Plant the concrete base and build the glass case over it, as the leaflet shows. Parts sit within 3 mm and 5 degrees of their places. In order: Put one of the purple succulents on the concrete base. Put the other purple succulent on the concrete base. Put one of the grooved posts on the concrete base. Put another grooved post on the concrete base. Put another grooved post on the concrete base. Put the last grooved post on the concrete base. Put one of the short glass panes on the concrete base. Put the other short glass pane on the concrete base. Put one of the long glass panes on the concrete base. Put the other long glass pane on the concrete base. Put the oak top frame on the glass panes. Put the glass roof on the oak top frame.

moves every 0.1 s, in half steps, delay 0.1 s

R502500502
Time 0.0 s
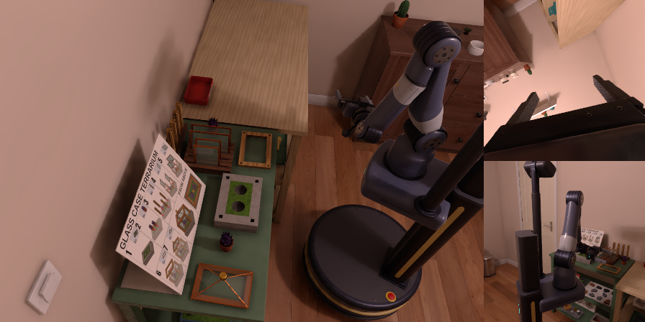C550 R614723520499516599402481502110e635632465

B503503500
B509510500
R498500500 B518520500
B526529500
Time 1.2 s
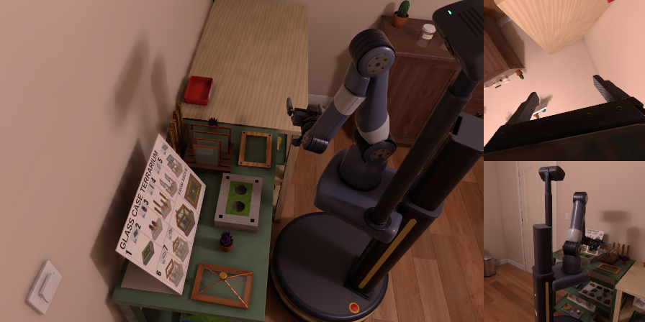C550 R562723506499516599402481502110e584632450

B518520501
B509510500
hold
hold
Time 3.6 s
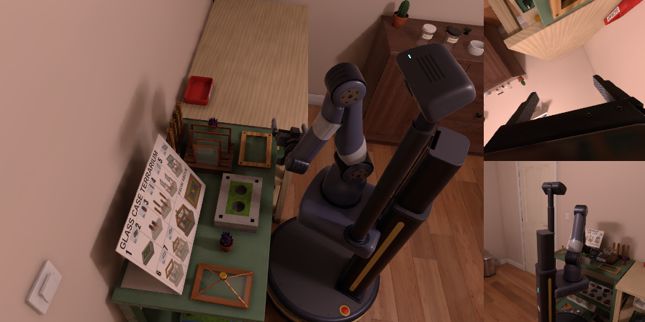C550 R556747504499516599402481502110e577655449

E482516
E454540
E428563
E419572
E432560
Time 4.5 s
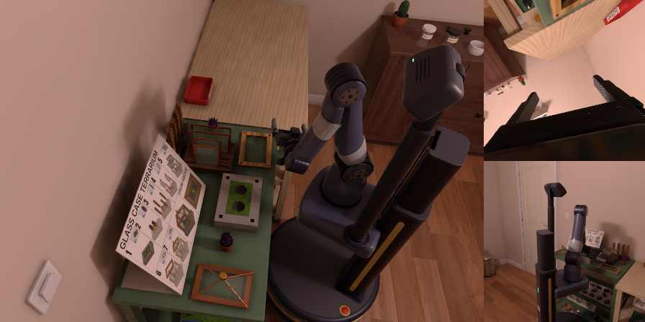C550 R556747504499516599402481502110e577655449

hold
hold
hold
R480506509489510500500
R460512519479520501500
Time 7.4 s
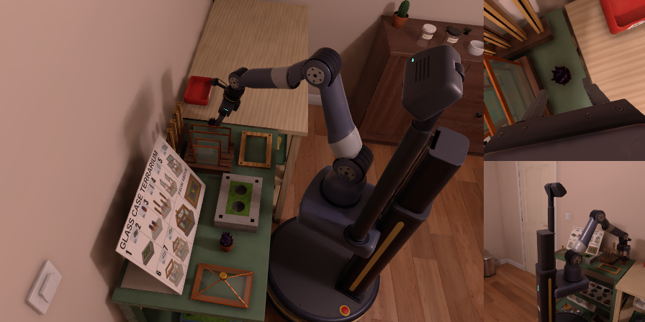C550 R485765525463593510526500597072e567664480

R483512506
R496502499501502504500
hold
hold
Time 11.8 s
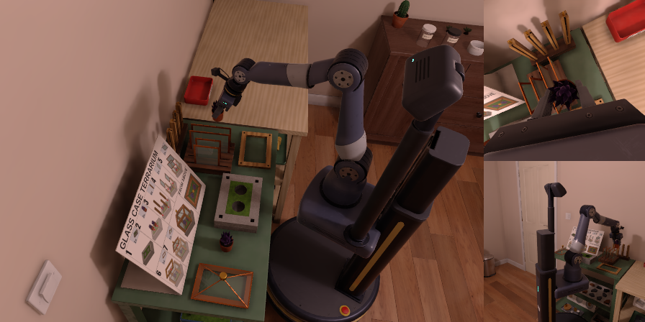C550 R487737499459591510525501597044e585653462

R529498390498496501500
R529510392498496501500
R528520394497496499500
R528526394499494498500
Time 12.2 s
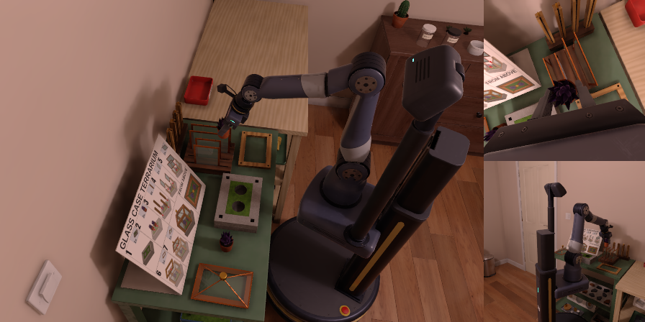C550 R493738476459591509523501597044e594651455

R529532396
R528536399498496501500
R528540399498496501500
R528544401498496501500
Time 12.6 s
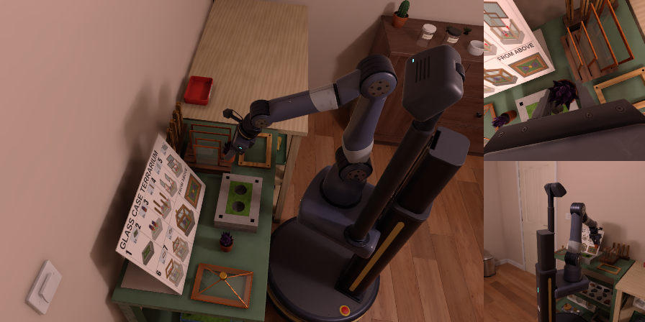C550 R499746453459591508520500598044e597650451

R526548401498496501500
R525550404498496501500
R524550411
R521546421
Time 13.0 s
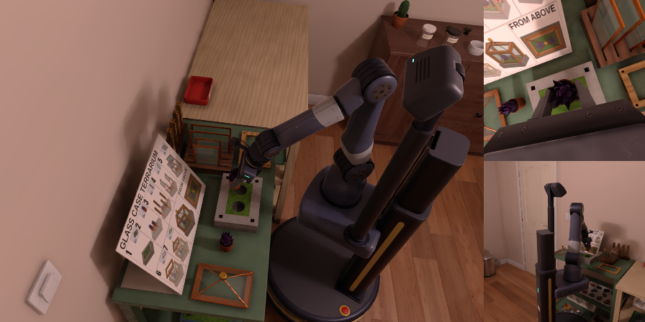C550 R505757433458591507518500598044e594651448

R517538441499498498500
R513524464
R507512483498498501500
hold
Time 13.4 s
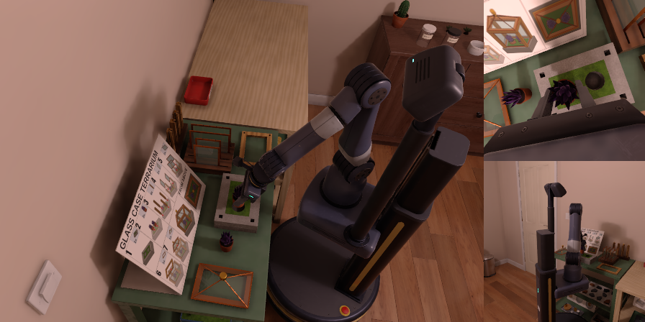C550 R508763423459591507517500599044e590652444

hold
hold
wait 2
R499498504
hold
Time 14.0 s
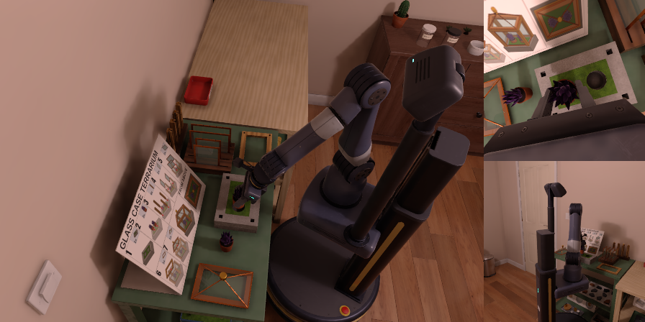C550 R507763423458591506517501599044e590652444

hold
hold
R503502501
R503506501
R502508499
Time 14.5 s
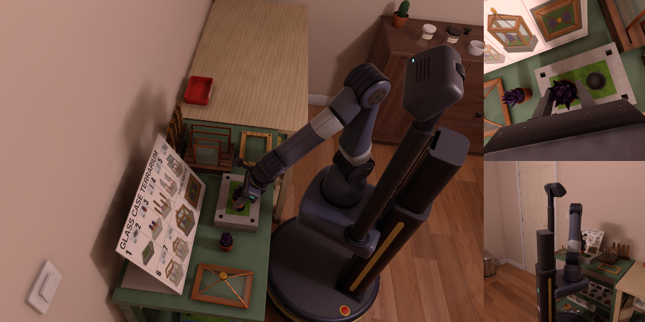C550 R507763424458591506517501599044e589652444

R502508499499500498500
R503508501
R501508502
R501508502
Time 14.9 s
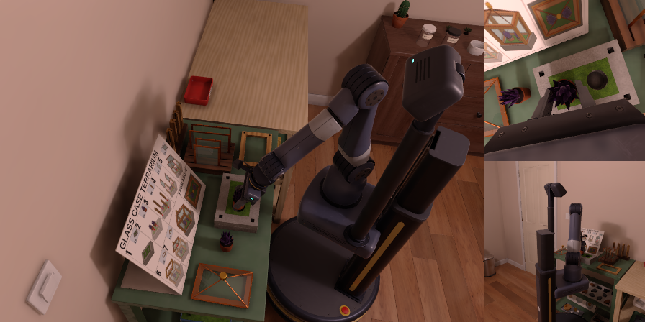C550 R508765424459591506517501599044e588652444

R501510502
R503510501
R503510501
R502508499
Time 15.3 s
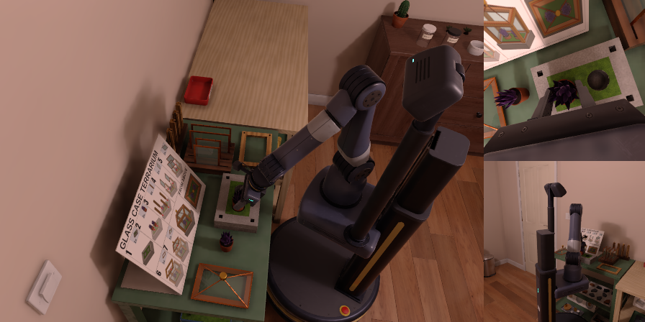C550 R508768424459591506517501599044e586653443

R500508500
R501508502
R503510501
R503510501
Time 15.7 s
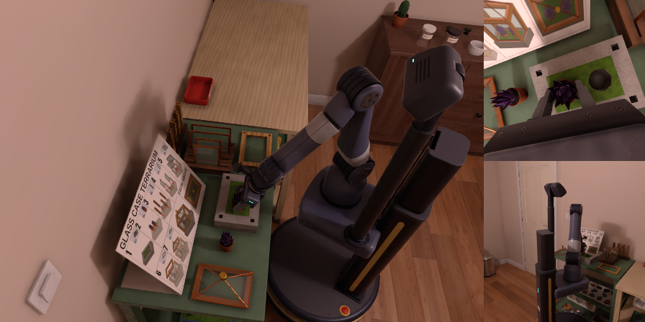C550 R507770424459591506517501599044e584653442

R501510502
R501508502
R503508501
R503506501
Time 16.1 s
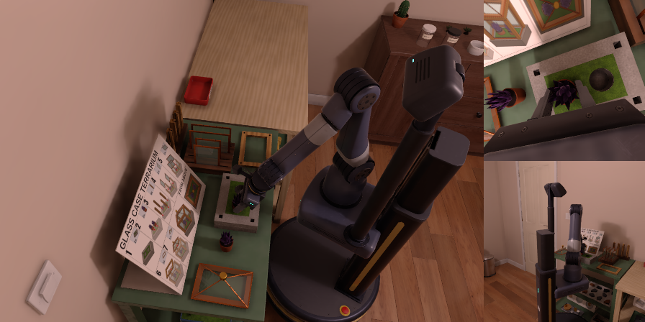C550 R507772423459591506517501599044e583654441

R501498502
hold
hold
hold
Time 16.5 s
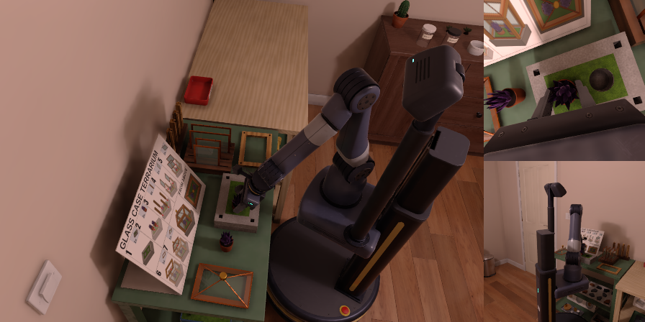C550 R507772424459591506517501599044e583654442

hold
hold
R503500501500500500514
hold
hold
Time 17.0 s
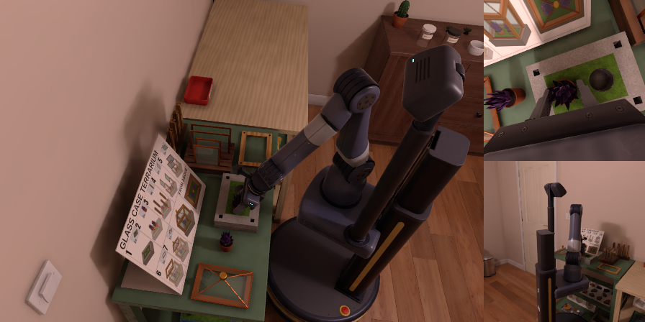C550 R508772424459591506517501599058e583654441

hold
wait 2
R503478501
R504456501
R506440500500498500500
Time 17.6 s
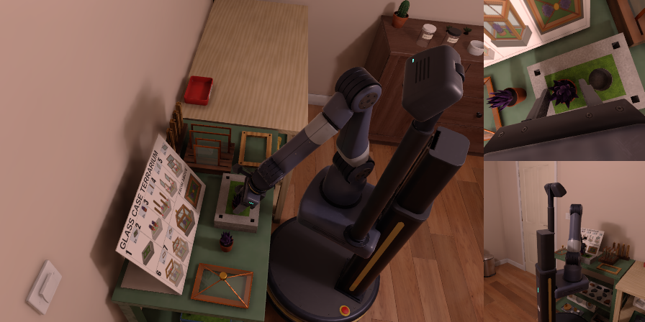C550 R508768423459591506517501599058e586653443

R508434497500496500514
R504422488500484500500
R501418472500470500500
R491450444500460500500
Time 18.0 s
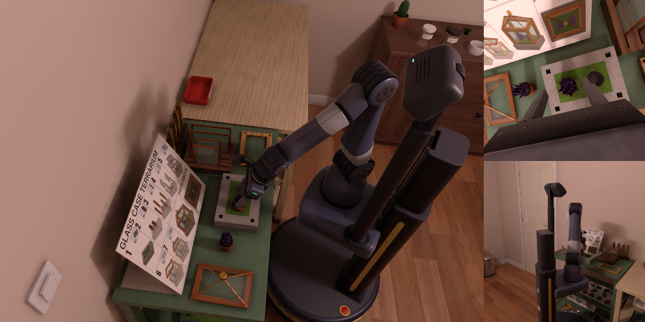C550 R509752420459591501505501600072e598650447

R479496418502454499500
R474534409501450497500
R475554418499452498500
R477562430498458501500
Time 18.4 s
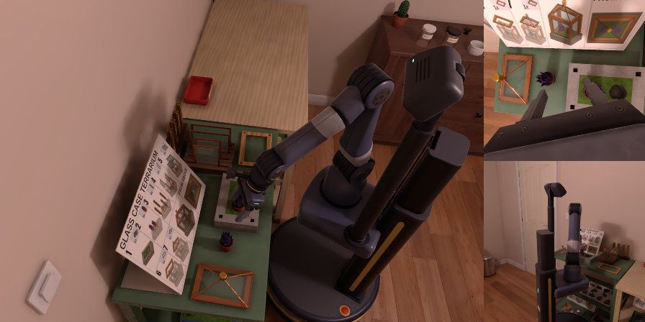C550 R504756402462592488470500595072e588653442

R480560439498466501500
R486548456500476500500
R493530475500488500500
R499514490
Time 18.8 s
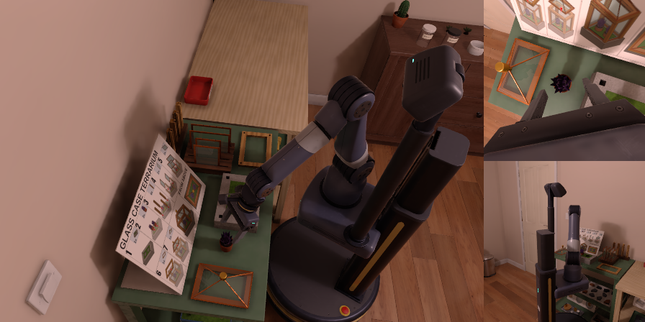C550 R501767392465592481453500588072e577657435

R501504497498498501500
hold
hold
R497516499
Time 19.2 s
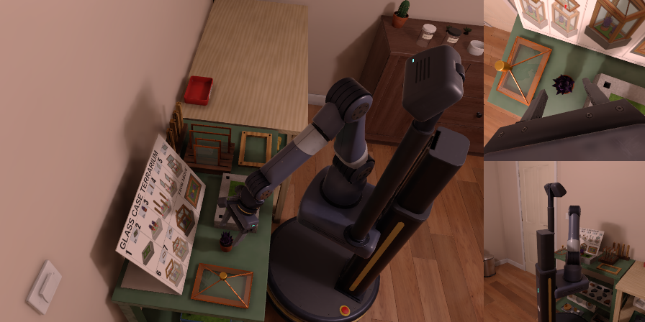C550 R501767391465591480452501588072e577657435

R496534495499500498500
R494546494
R492544494
R492534496
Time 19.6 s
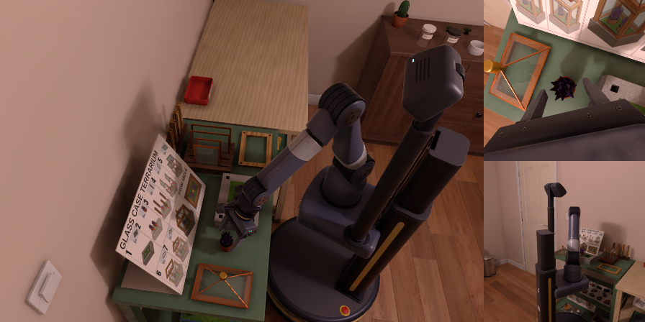C550 R499776390466592480452501588072e570660431

R497522497
R500510500
hold
hold
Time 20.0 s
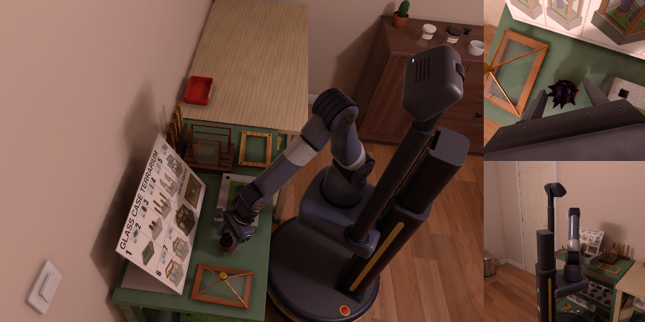C550 R498779390465592480452501588072e568662430

hold
R501498502500500500467
hold
hold
hold
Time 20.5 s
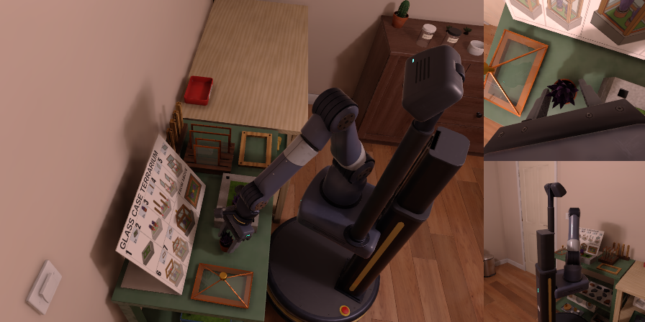C550 R498779390466592480452501588048e568662430

hold
hold
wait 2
R501480502
R502456506
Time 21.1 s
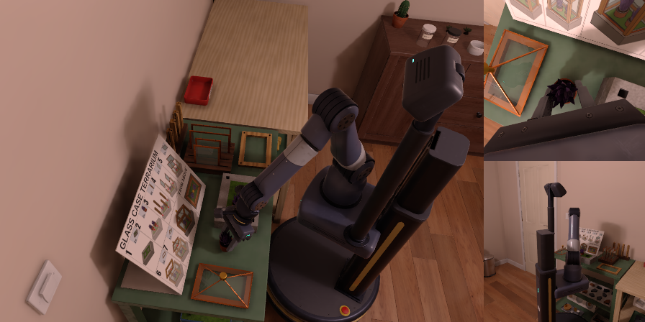C550 R498778390466592480452501588044e569661430

R505428520
R509410537
R514406557
R517414572500498500500
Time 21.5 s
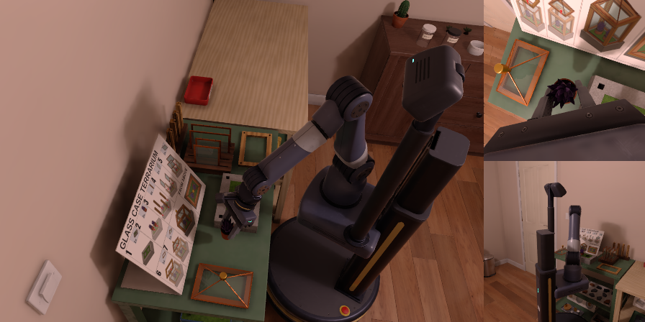C550 R500760397465592479452502588044e581655439

R520426586
R524436598502498499500
R526454603
R526472610
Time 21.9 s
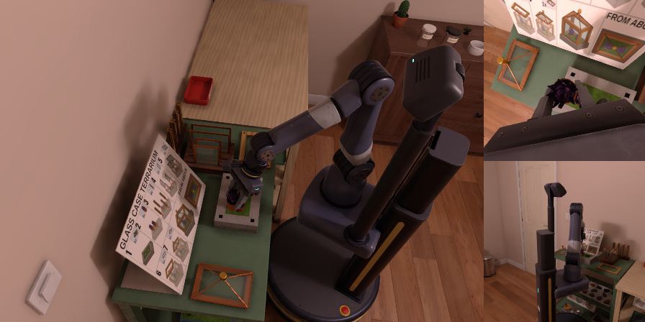C550 R504746417466592479450502587044e596651449

R527500611500498500500
R527530605
R520562580
R511580549503500501500
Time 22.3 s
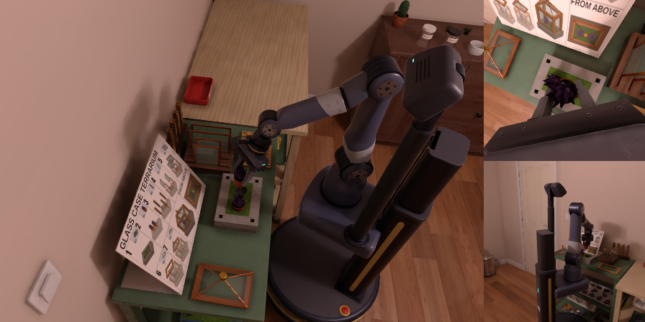C550 R509751438466591478449502586044e600650452

R508574527
R504548511502500499500
R503524503
hold
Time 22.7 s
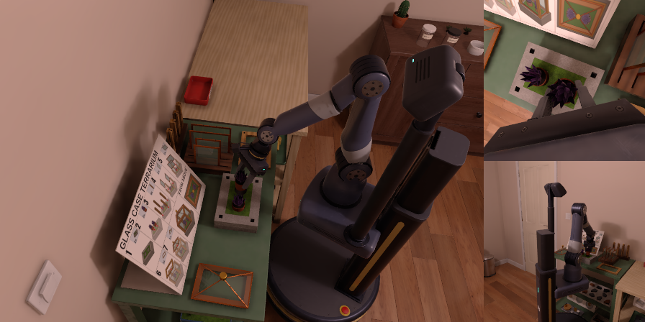C550 R510763441466592479449501586044e592651452

hold
hold
R500500500
R500506500
R500510500
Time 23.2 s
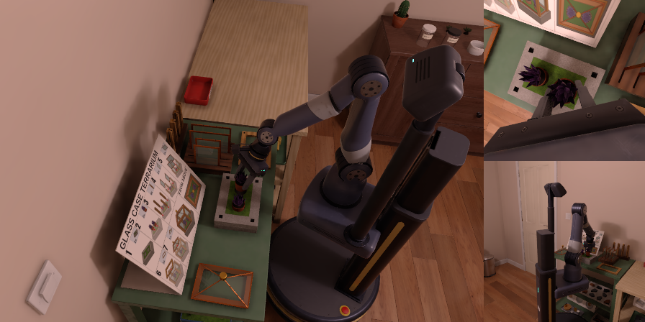C550 R510764441466592479449501586044e592651452

R502510499
R502510499
R503510501
R501510502
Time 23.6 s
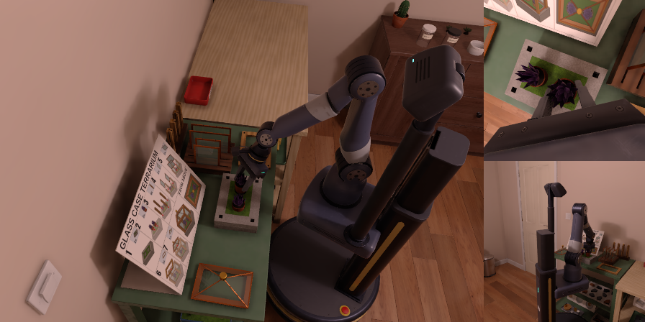C550 R510766441466592479449501586044e589652452

R501508502
R502510499
R502510499
R501510502
